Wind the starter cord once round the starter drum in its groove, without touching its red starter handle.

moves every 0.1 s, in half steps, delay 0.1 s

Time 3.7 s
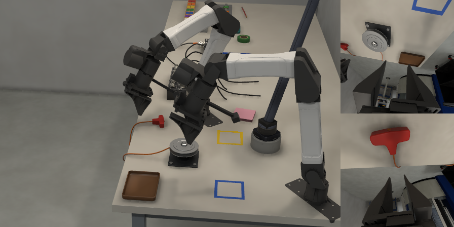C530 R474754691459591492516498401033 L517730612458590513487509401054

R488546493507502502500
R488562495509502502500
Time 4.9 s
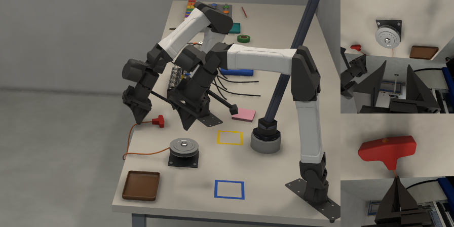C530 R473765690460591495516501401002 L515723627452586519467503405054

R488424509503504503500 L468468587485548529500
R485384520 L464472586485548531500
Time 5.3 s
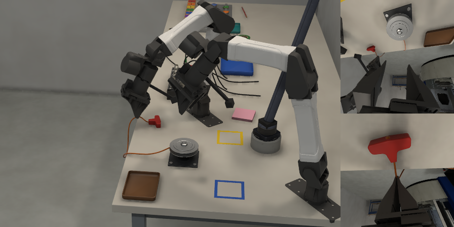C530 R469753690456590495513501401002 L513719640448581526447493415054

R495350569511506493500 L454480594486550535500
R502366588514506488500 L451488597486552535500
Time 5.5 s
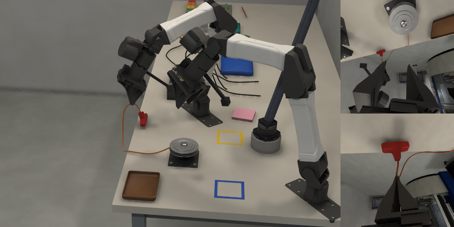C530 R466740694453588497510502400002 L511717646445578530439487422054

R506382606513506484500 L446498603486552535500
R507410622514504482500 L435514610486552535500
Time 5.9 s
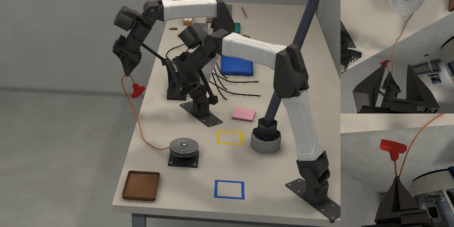C530 R462723711454589506500507400002 L504719660443573538425473439054

R505482616510498481500 L410572610492536525500
R505492592507494486500 L417578594
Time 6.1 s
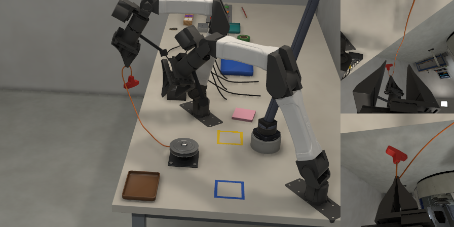C530 R462721721458590510497510401002 L498724667442571541422468446054

R503496567504492491500 L426576575
R502496541 L442560556
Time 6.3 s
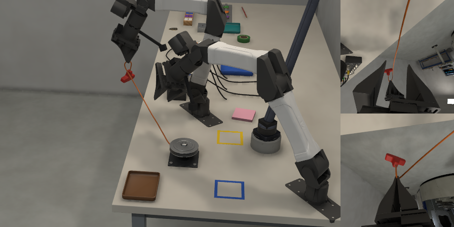C530 R463721728461591511497511401002 L492731673443570542421465450054

R497494521501492498500 L456540544
L467520533
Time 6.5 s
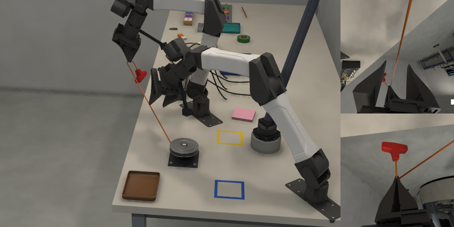C530 R464722729464593510499510401002 L489736675443571542420465451054

L476510527
L483504521
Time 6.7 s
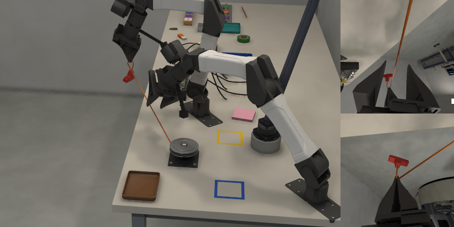C530 R464722729463593509500510400002 L488736676442570543420464451054

hold
hold
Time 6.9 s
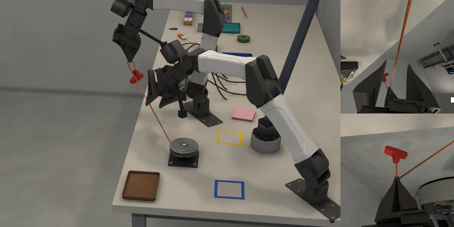C530 R464722729463593509500510400002 L487736677442569543421464451054

hold
hold
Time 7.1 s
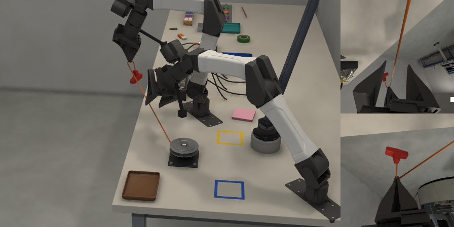C530 R464722729463593509500510400002 L487736677442569543421464451054

hold
hold
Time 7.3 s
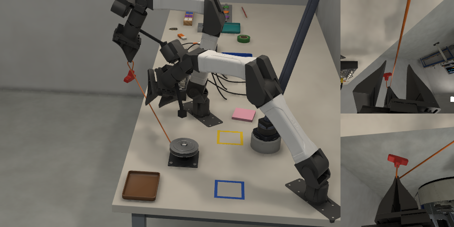C530 R464722729463593509500510400002 L487736677442569543421464451054

hold
hold
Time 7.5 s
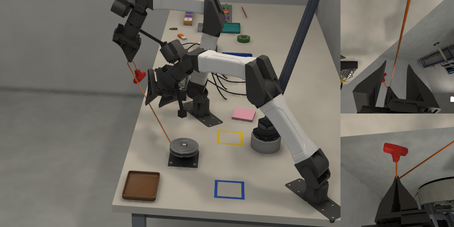C530 R464722729463593509500510400002 L487736677442569543421464451054

hold
hold
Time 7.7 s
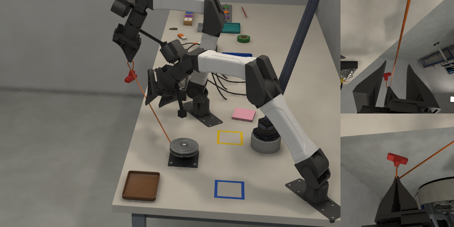C530 R464722729463593509500510400002 L487736677442569543421464451054

hold
hold
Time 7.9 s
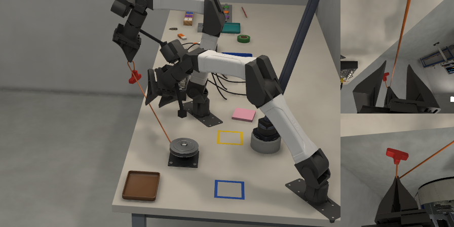C530 R464722729463593509500510400002 L487736677442569543421464451054

hold
hold
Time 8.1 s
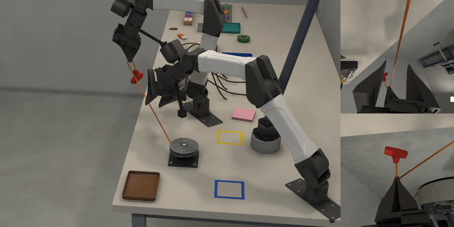C530 R464722729463593509500510400002 L487736677442569543421464451054

hold
hold
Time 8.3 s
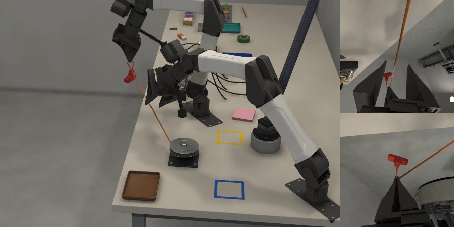C530 R464722729463593509500510400002 L487736677442569543421464451054

hold
hold
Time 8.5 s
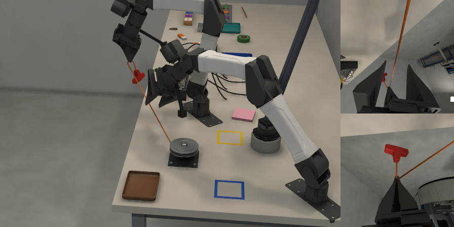C530 R464722729463593509500510400002 L487736677442569543421464451054

hold
hold
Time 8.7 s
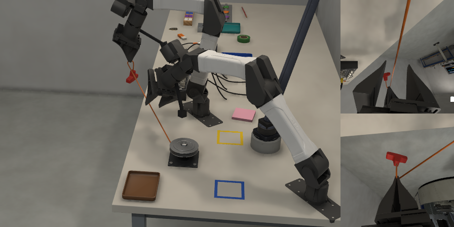C530 R464722729463593509500510400002 L487736677442569543421464451054

hold
hold
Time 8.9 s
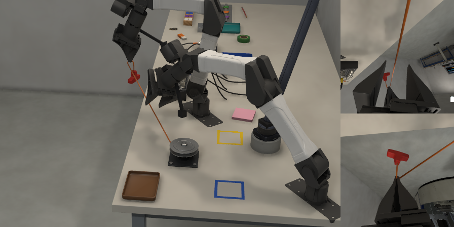C530 R464722729463593509500510400002 L487736677442569543421464451054

hold
hold
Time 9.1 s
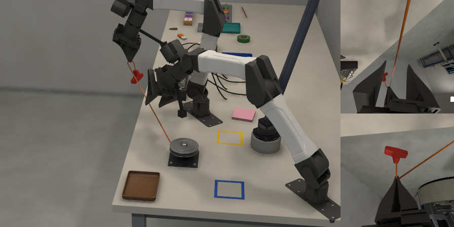C530 R464722729463593509500510400002 L487736677442569543421464451054

hold
hold
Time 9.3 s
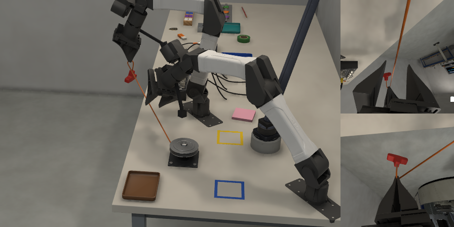C530 R464722729463593509500510400002 L487736677442569543421464451054

hold
hold
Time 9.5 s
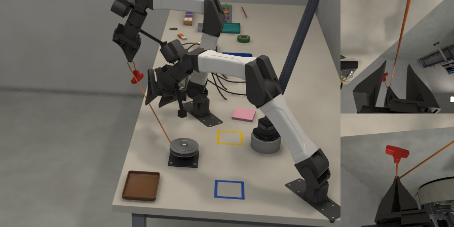C530 R464722729463593509500510400002 L487736677442569543421464451054

hold
hold
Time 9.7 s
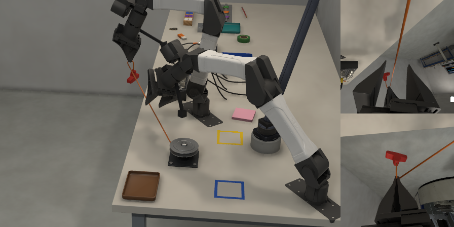C530 R464722729463593509500510400002 L487736677442569543421464451054

hold
hold
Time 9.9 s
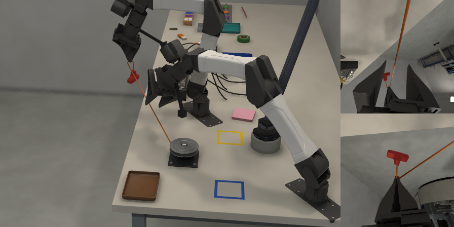C530 R464722729463593509500510400002 L487736677442569543421464451054

hold
hold
